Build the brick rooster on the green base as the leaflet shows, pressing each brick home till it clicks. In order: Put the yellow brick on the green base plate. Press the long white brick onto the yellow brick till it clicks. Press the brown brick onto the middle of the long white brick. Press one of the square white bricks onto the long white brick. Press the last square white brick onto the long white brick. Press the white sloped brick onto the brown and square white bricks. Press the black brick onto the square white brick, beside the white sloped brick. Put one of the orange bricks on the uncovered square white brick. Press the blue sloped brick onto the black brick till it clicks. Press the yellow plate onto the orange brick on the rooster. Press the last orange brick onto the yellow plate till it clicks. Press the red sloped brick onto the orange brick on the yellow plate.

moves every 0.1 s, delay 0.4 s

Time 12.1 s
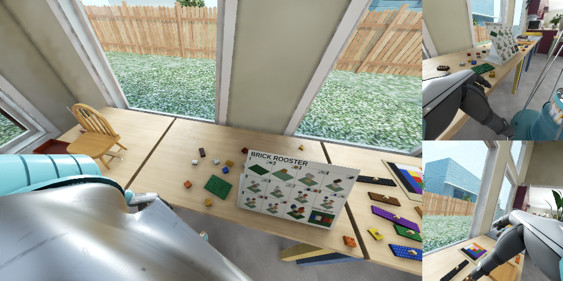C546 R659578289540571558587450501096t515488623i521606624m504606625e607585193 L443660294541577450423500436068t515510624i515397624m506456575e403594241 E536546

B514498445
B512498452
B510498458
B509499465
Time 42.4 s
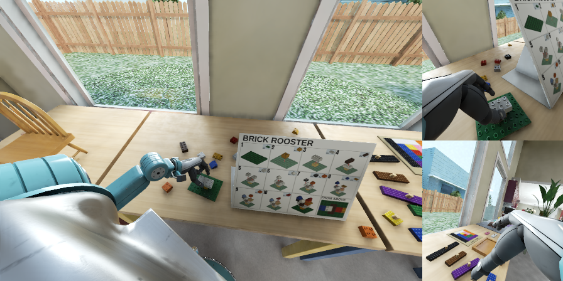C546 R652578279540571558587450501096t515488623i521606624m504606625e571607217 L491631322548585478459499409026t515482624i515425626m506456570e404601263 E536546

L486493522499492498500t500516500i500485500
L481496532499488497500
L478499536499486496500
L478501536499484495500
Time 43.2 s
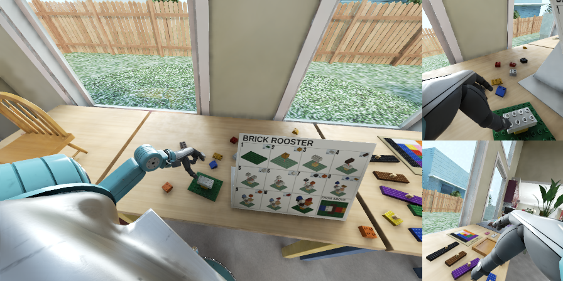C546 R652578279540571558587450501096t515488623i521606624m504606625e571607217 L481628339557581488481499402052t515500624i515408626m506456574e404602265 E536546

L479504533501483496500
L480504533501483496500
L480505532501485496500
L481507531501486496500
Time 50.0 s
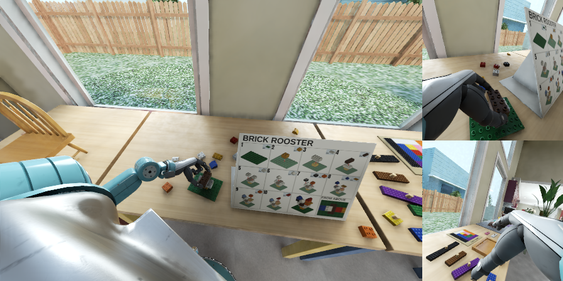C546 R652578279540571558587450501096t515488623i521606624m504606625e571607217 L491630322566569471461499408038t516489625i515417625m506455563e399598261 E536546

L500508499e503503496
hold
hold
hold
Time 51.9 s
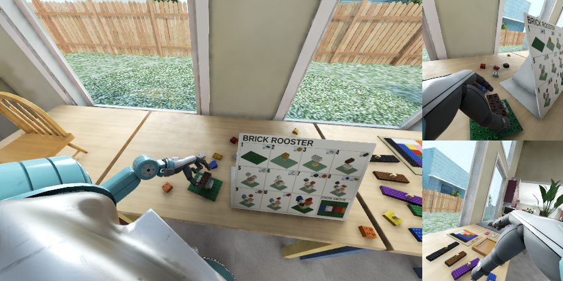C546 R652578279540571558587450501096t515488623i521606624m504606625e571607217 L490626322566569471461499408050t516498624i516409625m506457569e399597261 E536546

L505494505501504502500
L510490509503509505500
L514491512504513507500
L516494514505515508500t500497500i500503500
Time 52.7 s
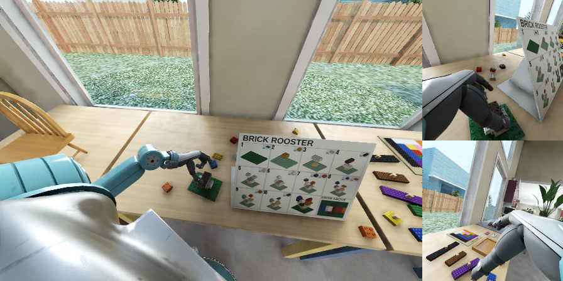C546 R652578279540571558587450501096t515488623i521606624m504606625e571607217 L495623325556575465448499415050t515498624i516409625m506456574e400597277 E536546

L514498511508516507500t500501500
L514499511508516507500t500498500i500502500
L513499510508515506500t500493499i500509499m500500499
L513499509509515505500t500499500i500502500m500500501
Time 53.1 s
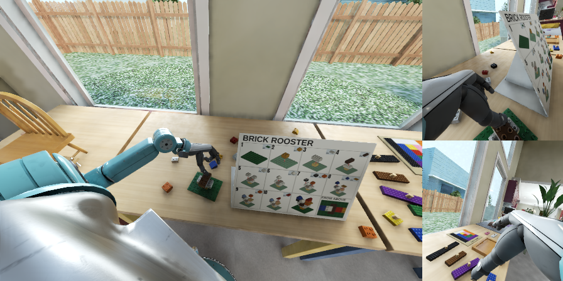C546 R652578279540571558587450501096t515488623i521606624m504606625e571607217 L501622331535586463427500431031t515485624i516421625m506456574e406594295 E536546

L512499509509516505500t500496500i500504500m500500501
L512499509510516505500t500501500i500496500m500500501
L512499509510516504500
L512500508510516503500
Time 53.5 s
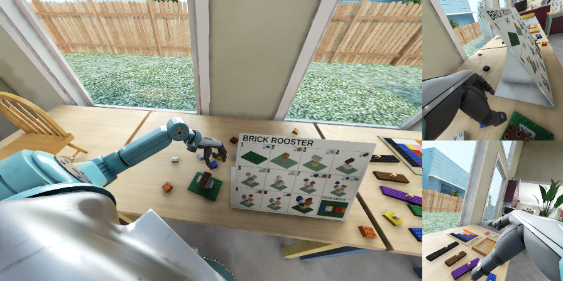C546 R652578279540571558587450501096t515488623i521606624m504606625e571607217 L506622336518593468414499450025t515482624i516427625m506456574e414592306 E536546

L512500508510516502500t500501500
L511500508510515502500
L511499508511515502500
L511499508511516501500
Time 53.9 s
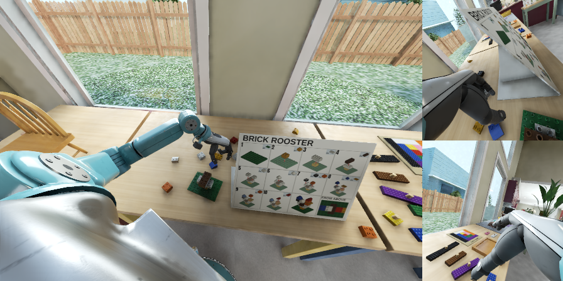C546 R652578279540571558587450501096t515488623i521606624m504606625e571607217 L511622340506598479404499472028t515483624i516423625m506456574e422591313 E536546

L511500508510516500500
L510501508510516499500
L510501508511516499500
L510501508511515499500
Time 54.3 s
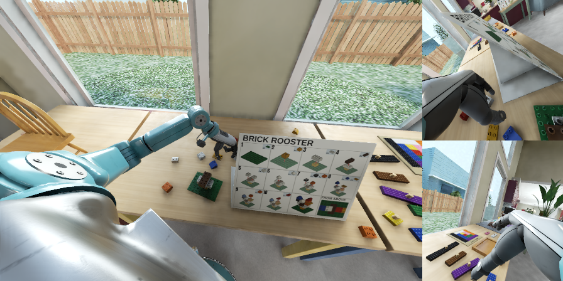C546 R652578279540571558587450501096t515488623i521606624m504606625e571607217 L515622344500600492400499492028t515483624i516423625m506456574e429589318 E536546

L511501508510515498500
L510503508510516497500
L510504509510516496500
L510505509510516496500
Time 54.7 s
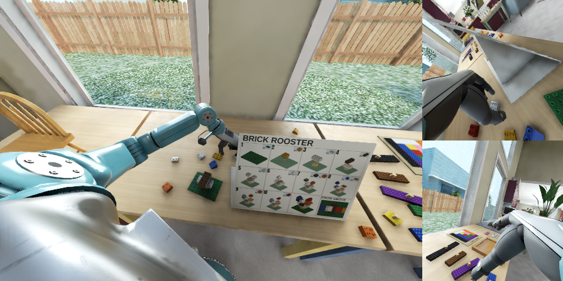C546 R652578279540571558587450501096t515488623i521606624m504606625e571607217 L520622348501600509402500518029t515483624i516423625m506456574e434588320 E536546

L510505509510516495500
L509507509510516495500
L509509509509516495500
L509511509509516494500
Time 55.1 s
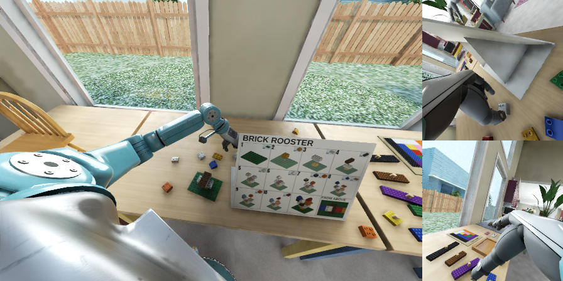C546 R652578279540571558587450501096t515488623i521606624m504606625e571607217 L525624353510597522409500541029t515483624i516423625m506456574e438587322 E536546

L507515508508516493500
L505518507508515493500
L504518505507513494500
L502516503505511495500
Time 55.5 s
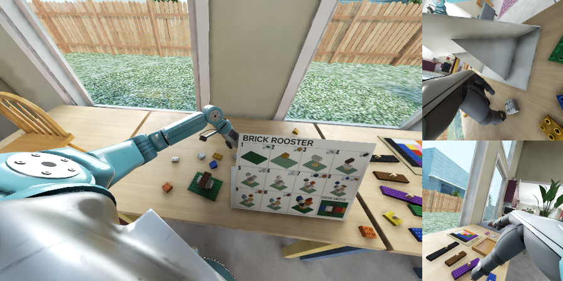C546 R652578279540571558587450501096t515488623i521606624m504606625e571607217 L529626356522593530419500559029t515483624i516423625m506456574e441587322 E536546

L500513501503507496500
L500509500502503498500
L500505500
hold
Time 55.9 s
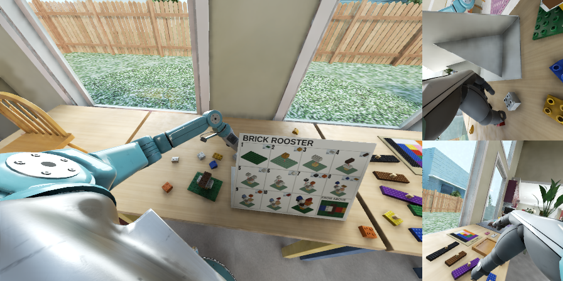C546 R652578279540571558587450501096t515488623i521606624m504606625e571607217 L531633359537587533433500575029t515483624i516423625m506456574e444589320 E536546

hold
hold
hold
R497494493e506500492 L499504499
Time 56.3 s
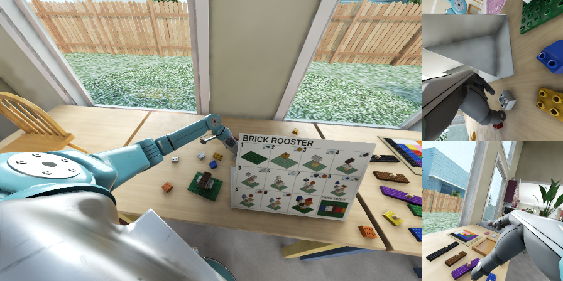C546 R652578279540571558587450501096t515488623i521606624m504606625e571607217 L532637359541585534437500578029t515483624i516423625m506456574e444590320 E536546

R495488487e513500484 L499507499t500497500i500502500
R493483482500501500500e519499477 L500509498t500495500i500504500
R492482481e518498480 L500509499
R493484483 L500507500t500496500i500504500
R494488487 L500504500t500496500i500504500
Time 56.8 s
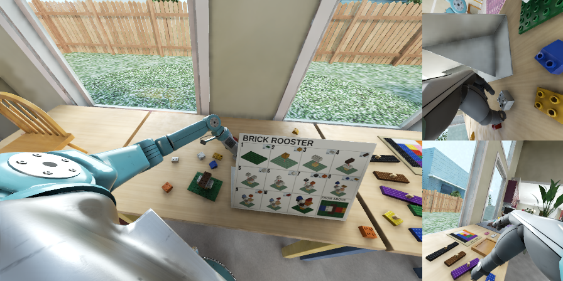C546 R651575276540571558587450501096t515488623i521606624m504606625e573607214 L531638359541585534437500577028t515483624i516423625m506456574e444591319 E536546

R497493492
Lt500497500i500504500
Lt500497500
Lt499497500i499503500
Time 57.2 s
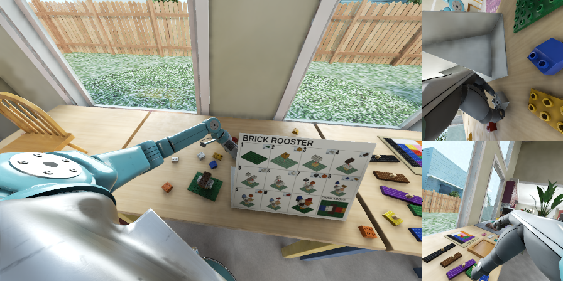C546 R648569269541571558587450500096t515488623i521606624m504606625e578606208 L531641359541585534437500578021t515478624i516428625m506456574e445591319 E536546

L500495501t500501500i500499500
L500490500t500495499i500506499m500500499
L500483500t501488497i501513497m500500497
L500478500t502482495i502517495
L500469501m500500497
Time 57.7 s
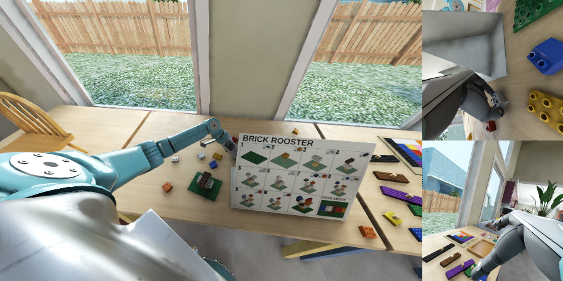C546 R648568269541571558587450501096t515488623i521606624m504606625e579606208 L531641359541585534437500577016t515475624i515430625m506456574e445591319 E536546

L500462500t501482495i502517495m500500497
L500459500m500500497
L500461500m500500497
L500467500m500500497
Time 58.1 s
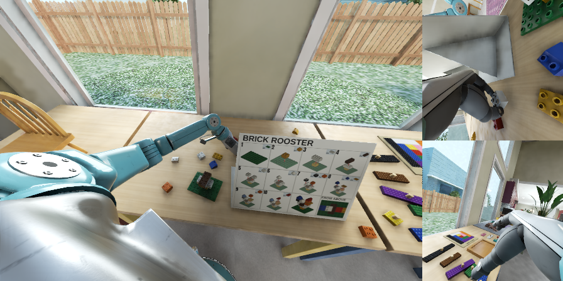C546 R648568269541571558587450501096t515488623i521606624m504606625e579606208 L531633359541585534437500577014t515474624i515432625m506456572e443589321 E536546

L500475500
L500486500m500500497
hold
Lm500500497
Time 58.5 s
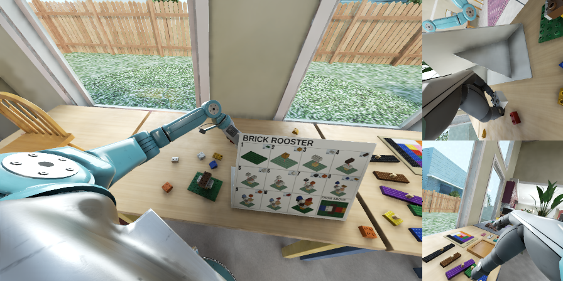C546 R648568269541571558587450501096t515488623i521606624m504606625e579606208 L531616359541585534437500577014t515473624i515433625m506456568e441584324 E536546

hold
hold
Lm500499499
B500498502
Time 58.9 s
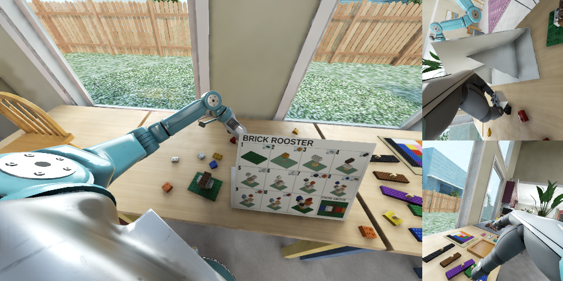C546 R648568269541571558587450501096t515488623i521606624m504606625e579606208 L531611359541585534437500577014t515473624i515433625m506456563e441583325 E536546

B501494509
R500500500 B502487519
B503480529
B503474539
B504468547
B505463555
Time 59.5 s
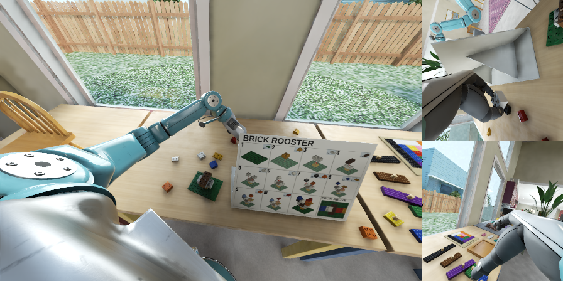C546 R648568269541571558587450500096t515488623i521606624m504606625e580606209 L531611359541585534437500577014t515473624i515433625m506455563e441583324 E536546

B507458561
B508455567
B508452572
B508450575
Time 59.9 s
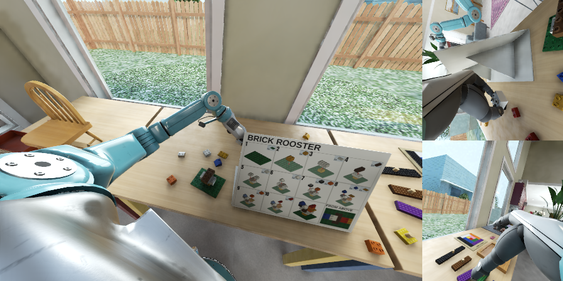C546 R648568269541571557587450500096t515488623i521606624m504606625e581606209 L531611359541585534437500577014t515473624i515433625m506455563e441583323 E536546

B509448577
B509448578
B509448578
B509449576
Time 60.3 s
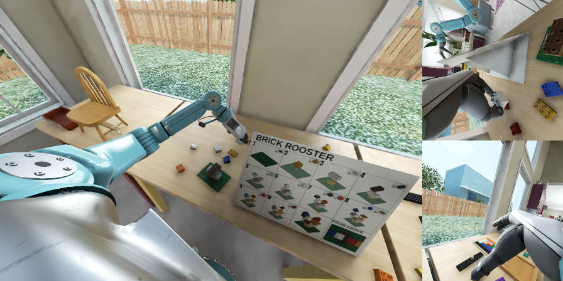C546 R648568269541571557587450501096t515488623i521606624m504606625e581606210 L531611359541585534437500577014t515473624i515433625m506455563e440583322 E536546

B508452572
B508455567
B507458562
B506463556
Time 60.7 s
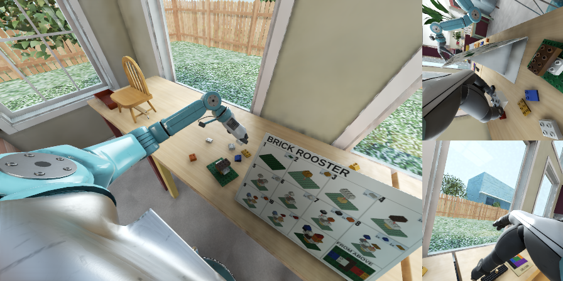C546 R648568269541571557587450500096t515488623i521606624m504606625e581606210 L531611359541585534437500577014t515473624i515433625m506455563e441583323 E536546

B504468548
B503474539
B503480530
Lt500482495 B502486521
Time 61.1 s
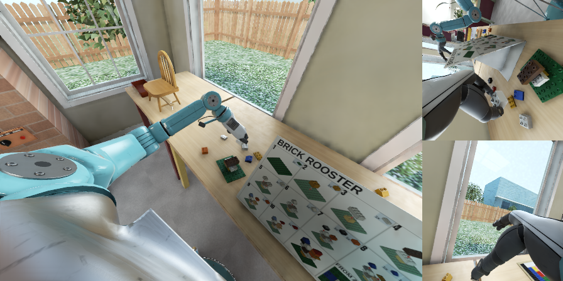C546 R648568269541571557587450500096t515488623i521606624m504606625e580606209 L531611359541585534437500577014t515473624i515433625m506455563e440583323 E536546

B501493511
hold
hold
hold
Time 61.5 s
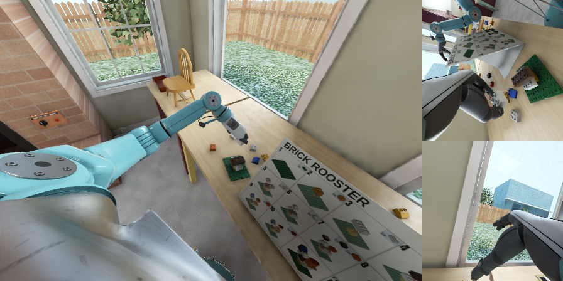C546 R648568269541571557587450501096t515488623i521606624m504606625e578606208 L531611359541585534437500577014t515473624i515433625m506455563e441583325 E536546

hold
L500503492500492500500
L501507485500485500500
L501508483500482500500
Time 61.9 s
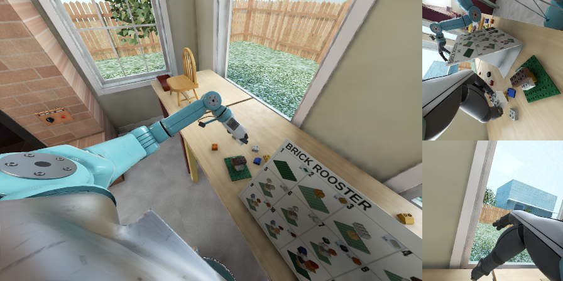C546 R648568269541571558587450501096t515488623i521606624m504606625e579606208 L531611359541585534437500577014t514473624i515433625m506455563e441583325 E536546

L501506485500482500500
L501506486500482500500
L502506487500482500500
L502505488500482500500
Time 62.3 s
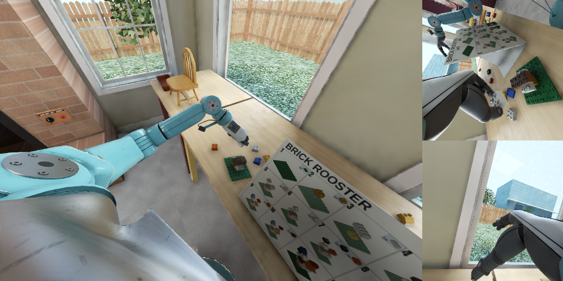C546 R648568269541571558587450501096t515488623i521606624m504606625e579606208 L531613354534585540424500565014t513473624i515433625m506455563e437586322 E536546

L502505488500482500500
L502505488500482500500
L502505489500481500500
L501506489500481501500
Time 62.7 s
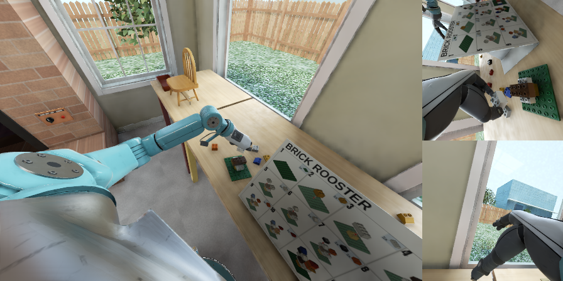C546 R648568269541571558587450501096t515488623i521606624m504606625e579606208 L531616349522585548410500543014t513473624i515433625m506455563e435591318 E536546

L501506489500482501500
L502506489500482500500
L502507488500482500500
L502509487500482500500
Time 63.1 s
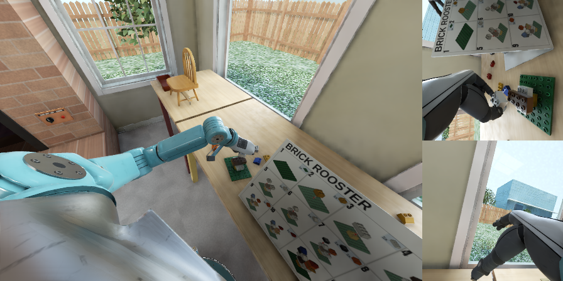C546 R648568269541571558587450501096t515488623i521606624m504606625e579606208 L532618345510585552402499520014t513473624i515433625m506455563e438597312 E536546

L502510488500482500500
L501512491500487500500t503482495
L500512495501493500500
L500511498
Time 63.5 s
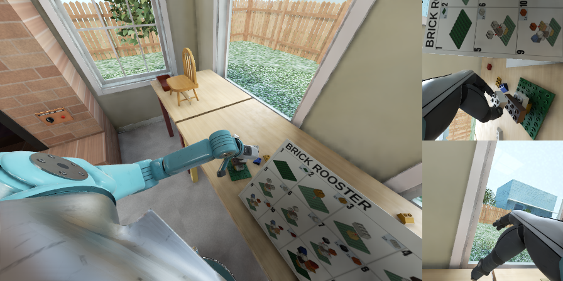C546 R648568269541571558587450501096t515488623i521606624m504606625e579606208 L532621339494585552401499490014t513473624i515433625m506455563e444604304 E536546

L500509500
hold
hold
L500500500
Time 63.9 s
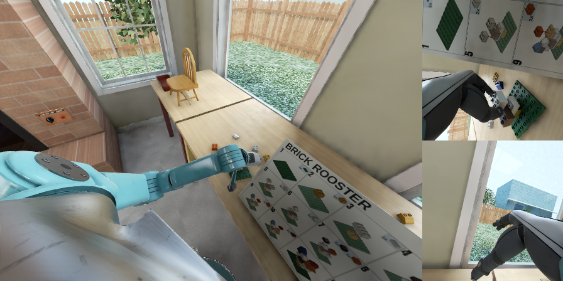C546 R648568269541571558587450501096t515488623i521606624m504606625e579606208 L532626336487585551403499477014t514473624i515433625m506455563e447607299 E536546

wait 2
L499501501497499500500
L498502501495498499500
L498503501496498499500
L499504501
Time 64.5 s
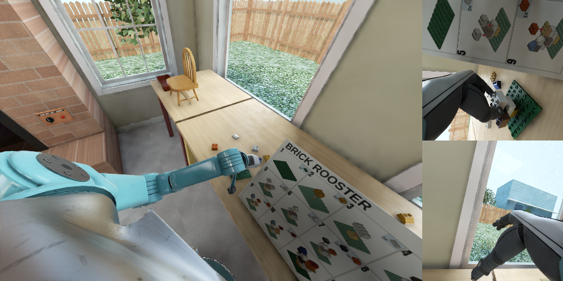C546 R648568269541571558587450501096t515488623i521606624m504606625e579606208 L532627337488585552403499477014t514473624i515433625m506455563e446607298 E536546

L500504500
L500503500
L500502500
hold
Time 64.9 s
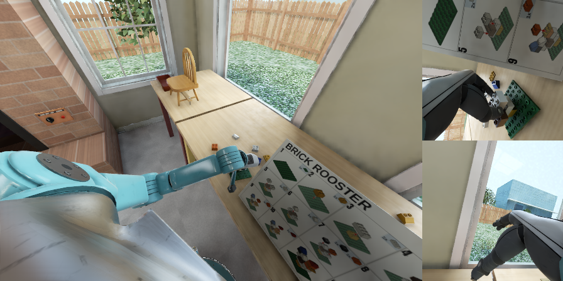C546 R648568269541571558587450501096t515488623i521606624m504606625e579606208 L531628337487587547403499475014t514473624i515433625m506455563e446607298 E536546

L500502500
hold
hold
hold
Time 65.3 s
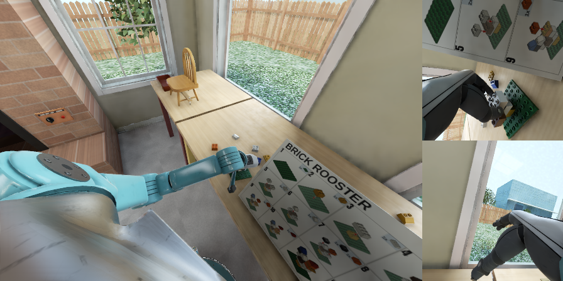C546 R648568269541571558587450501096t515488623i521606624m504606625e579606208 L531629337487587547403499475014t514473624i515433625m506455563e446607298 E536546

hold
L499503501
L499504501
L499505501
L499505501
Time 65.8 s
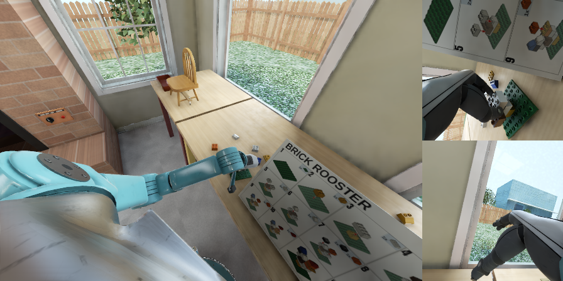C546 R648568269541571558587450501096t515488623i521606624m504606625e579606208 L531630337487587547403499475014t514473624i515433625m506455563e446607298 E536546

hold
hold
hold
hold
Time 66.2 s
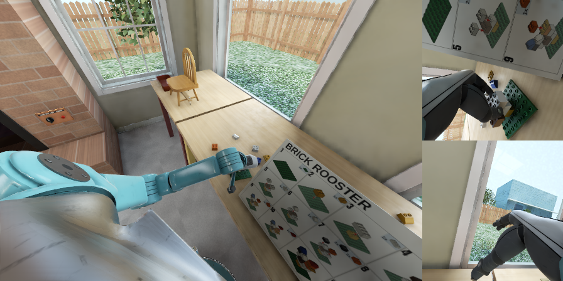C546 R648568269541571558587450500096t515488623i521606624m504606625e579606208 L531630337488587547403500475014t514473624i515433625m506455563e446607298 E536546

hold
L500501501t501491498i502508498
L500500500t500499500i500501500
L500499500t500501500i500499500
L500498500t500502500i500499500
L500495500t500502500i500498500
L500491500t500502500i500498500
L500489500t500505500i500495500m500501504
